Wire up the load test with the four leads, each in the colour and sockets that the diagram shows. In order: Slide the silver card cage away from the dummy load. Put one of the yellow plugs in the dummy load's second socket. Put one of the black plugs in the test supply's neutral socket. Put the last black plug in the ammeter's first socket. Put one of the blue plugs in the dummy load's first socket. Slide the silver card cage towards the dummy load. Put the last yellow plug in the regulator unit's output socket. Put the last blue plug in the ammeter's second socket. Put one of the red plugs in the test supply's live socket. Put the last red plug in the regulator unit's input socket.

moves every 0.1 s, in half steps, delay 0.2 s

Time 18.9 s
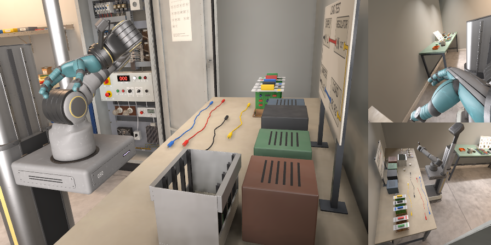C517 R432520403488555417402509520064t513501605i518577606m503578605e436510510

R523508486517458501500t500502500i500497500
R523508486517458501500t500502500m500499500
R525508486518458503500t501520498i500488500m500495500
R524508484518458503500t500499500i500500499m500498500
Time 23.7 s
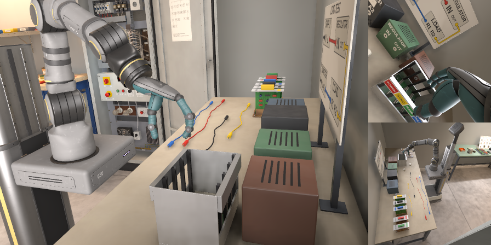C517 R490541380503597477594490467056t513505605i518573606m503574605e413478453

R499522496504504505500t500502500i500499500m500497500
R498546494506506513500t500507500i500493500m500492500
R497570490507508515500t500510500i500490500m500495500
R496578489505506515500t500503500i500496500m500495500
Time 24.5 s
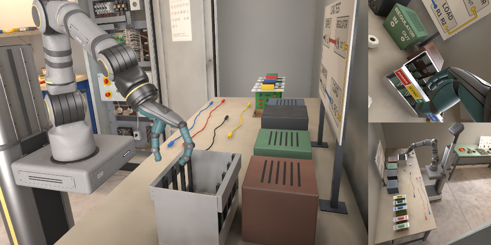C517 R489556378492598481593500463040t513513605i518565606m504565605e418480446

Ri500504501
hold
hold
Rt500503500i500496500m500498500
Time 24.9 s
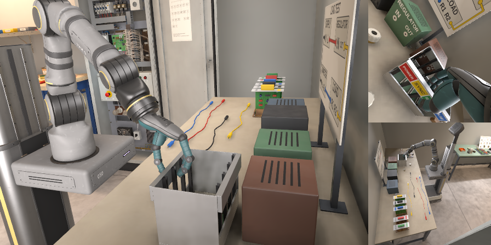C517 R489559378492598481593500463033t513517604i518562605m504564605e418480445

Rt500505500i500494500m500495500
Rt500505500i500494500
Rt500505500i500494500m500495500
Rt500504500i500494500m500495500
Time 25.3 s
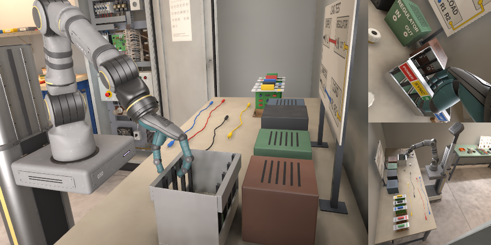C517 R489559378492598481593500463028t513519605i518559606m504561605e418480445

Rt500504500i500494500m499500500
R500500500t500504500i500494500m500501500
Rt500505500i500494500
Rt500505500i500499500
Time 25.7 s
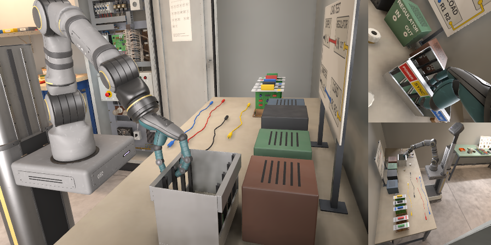C517 R489559378492598481593500463019t513524605i518552606m503559606e418480445

Rt500505500i500499499
Rt500505500
Rt500505500
hold
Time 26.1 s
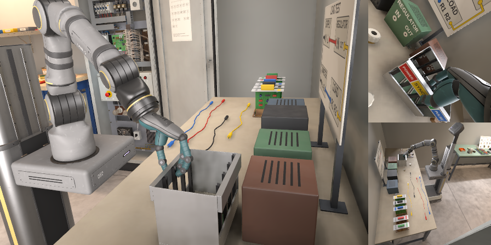C517 R489559378492598481593500463013t513530605i518552606m504560606e418480445

Rt501515494i499487496m500494498
Rt504529483i498477489m500488495
Rt506538473i498470483m500484494
hold
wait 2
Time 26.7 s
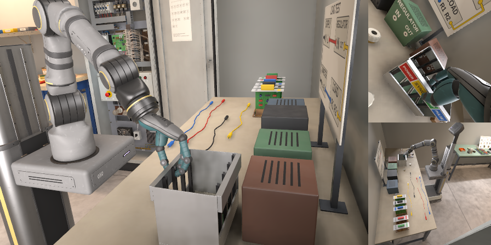C517 R489559378493598481593500463007t513534604i518550605m503557605e418480445

hold
hold
R502496499
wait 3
R496496495500498500500
R494496489500496500500
R491494486500496500500
R491494486500496500500
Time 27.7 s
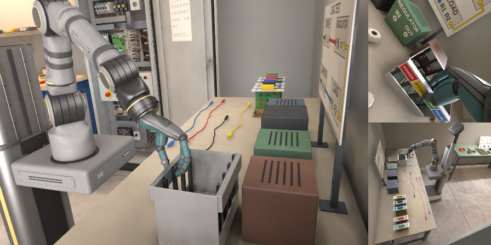C517 R489559377493598481593500464007t513534604i518550605m503557605e418480445

R493494490
hold
hold
hold
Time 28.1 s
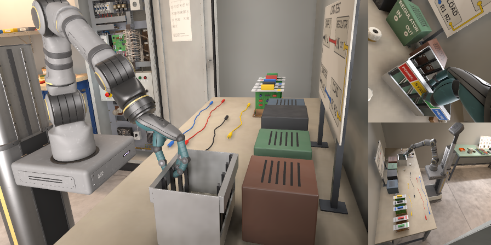C517 R487559376493598481594500466008t513534604i518550605m503558605e418480444

hold
R495498491500496500500
R488498483500490500500
R481498472500482500500
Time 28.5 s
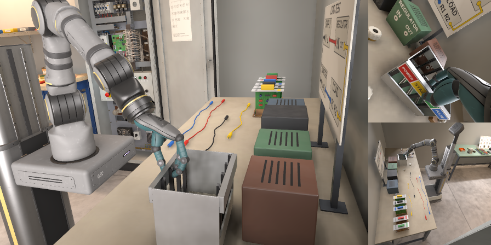C517 R487559376493598481594500466008t513533604i518549605m503558605e418480444

R477498465500480500500
R472498463500478500500
R468498464500478500500
R457496471500482500500
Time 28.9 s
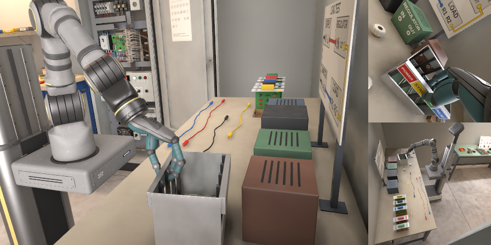C517 R484559371495598481597500477008t512533604i518549605m503558605e417481440

R446496481500486500500
R436494495m501484493
R430494505498500501500
R431492515500504500500
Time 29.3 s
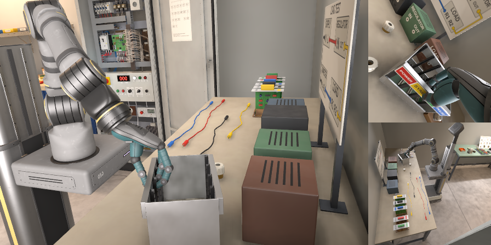C517 R476559367497598480599500488008t511533604i518549605m503558605e414481439

R433492519500508500500
R434494523500510500500
R434496525500510500500
R436496524500510500500
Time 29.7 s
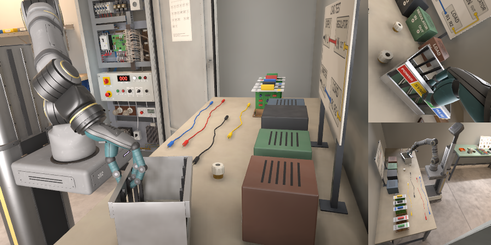C517 R464559369497598480599500485008t512533604i518549605m503558605e411479446

R440498523501510502500
R448498521501508502500
R459498517501506502500
R474496510500504500500
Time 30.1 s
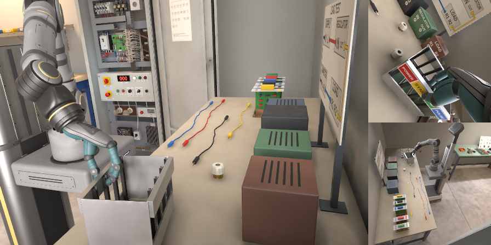C517 R453559373496598480598500479008t513533604i518549605m503558605e409478453

hold
hold
hold
R500496500
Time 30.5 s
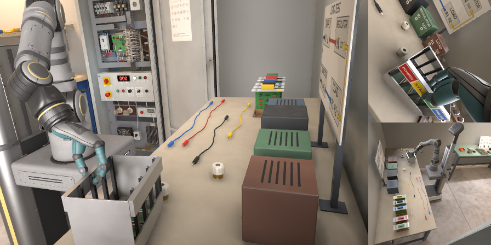C517 R449559375496598480597500477008t513533604i518549605m503557605e409477455

R500500500t505530483i498478489m501489496
Rt501511496i499492497m500496499
R502502499t500499500i500501500m500501500
Ri500502500m500502500
